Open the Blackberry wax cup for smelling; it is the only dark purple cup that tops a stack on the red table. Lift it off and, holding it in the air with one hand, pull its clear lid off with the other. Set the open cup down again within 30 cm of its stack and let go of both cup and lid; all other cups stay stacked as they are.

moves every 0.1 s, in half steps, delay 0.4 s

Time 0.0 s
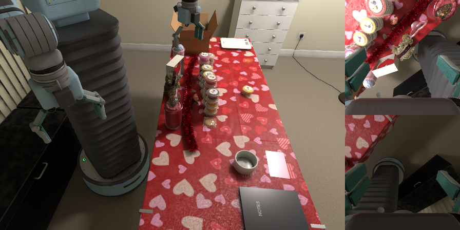C544 R439598337500600500423500436120e402559381 L515608472500600500423500436120e502505509

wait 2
L508496503498502498500
L517492509497506495500
L528488515495512493500
L539486521495516491500
L548484525494518487500
L556486530493520482500
L559490533493522481500
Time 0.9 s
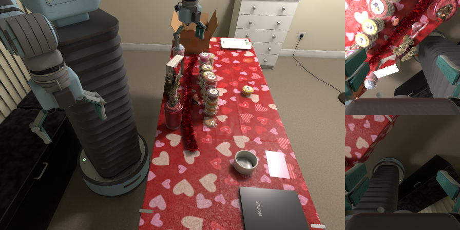C544 R439598337500600500423500436120e402559381 L516607473501600499422500437120e502505512

L563496534496522477500
L563504532498522475500
L562512527499520473500
L556520518501518474500e487636540
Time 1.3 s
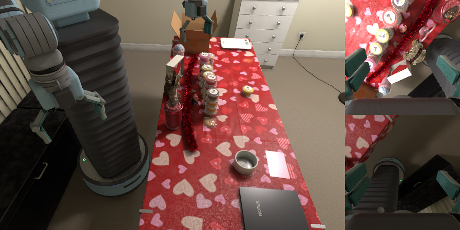C544 R439598337500600500423500436120e402559381 L526604478509599492415504448120e502513528

L548528504502516476500
L539534489504514478500
L528536468505512481500
L515534448507512485500
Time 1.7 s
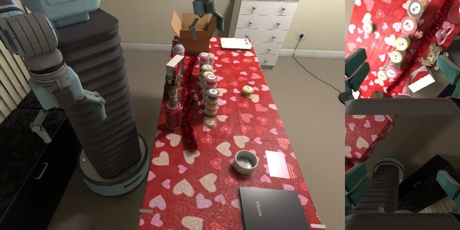C544 R439598337500600500423500436120e402559381 L539605484523596486409516463120e499534544

L504530432508512491500
L492522419507512495500
L482512409507514497500
L474504408506514499500
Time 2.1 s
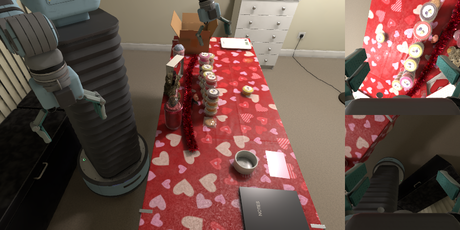C544 R439598338500600500423500436120e402559381 L548611483534593484408529473120e496563542

L469496411506514501500
L468488419506512501500
L468484431504512503500
L473486446502510502500
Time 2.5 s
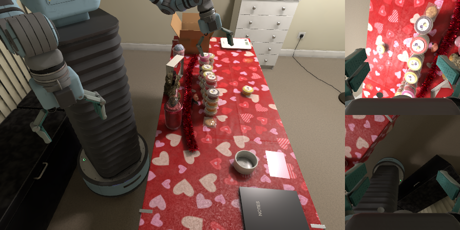C544 R439598337500600500423500436120e402559381 L547616467535592484407532484120e493585521

L480490464502506502500
L489494480500504502500
hold
hold
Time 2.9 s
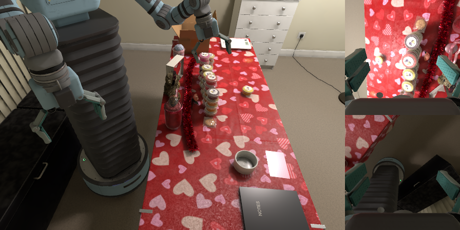C544 R439598337500600500423500436120e402559381 L541614451533593485405532493120e490592499

hold
R498504500e500506500 L498502500e500506498
R498514500e500516500 L498512500e500516498
R500528500e500530500 L500528500e500530498
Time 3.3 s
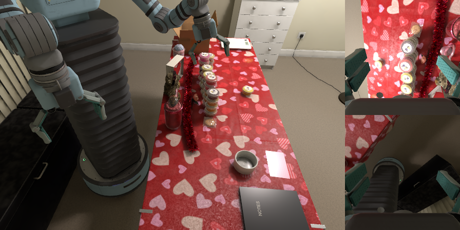C544 R439598337500600500423500436120e402559381 L538613445530594484405530498120e488592492

R500540500e500542500 L500542500e500542500
R500552500e500550500 L500552500e498550500
R500556500e500552502 L500556500e496550501
R500548500e500546502 L500550500e498546500
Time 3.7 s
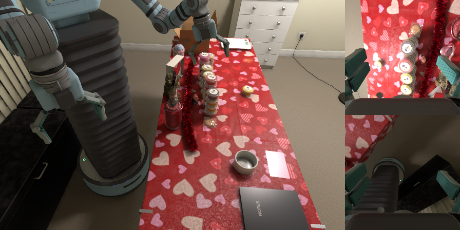C544 R439598337500600500423500436120e402560381 L537613445530594484405530497120e488593492

R500542500e500544500 L500542502e500544500
R500542502e500544500 L500540502e500544498
R500542502e500544500 L500542500e500544498
R500542500e500544500 L500544500e498544498
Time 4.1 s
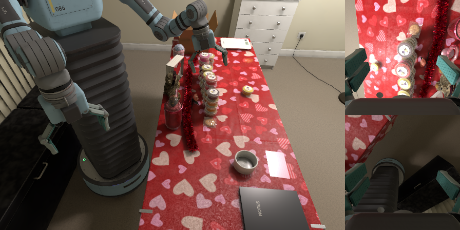C544 R439610337500600500423500436120e402570381 L538624445530594484405530497120e488603493

R500544500e500544500 L500542500e498544498
R498544500e500544500 L498542500e498544498
R498540500e500542500 L498538500e500542498
R500528500e500536498 L500530500e503538496
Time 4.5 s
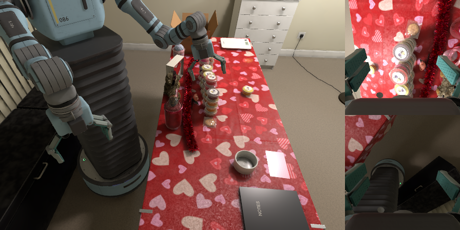C544 R439619338500600500423500436120e402580381 L538634445530594484405530497120e488613493

R500514500e502522498 L500516500e505524497
hold
R500500500
hold
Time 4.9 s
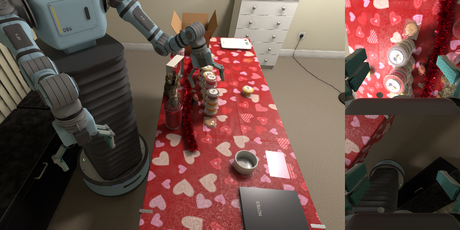C544 R439627337500600500423500436120e402589381 L537642445530594484405530497120e488622493

hold
L502502502502500500464
L508504503504500503500
L513508504505500507500
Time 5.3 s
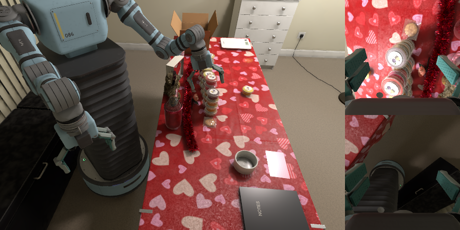C544 R439630337500600500423500436120e402592381 L538645445530594484405530497120e489625492

L523514506510502512500
L533518510513502517500
L532520514515504521500
L526518515512504522500
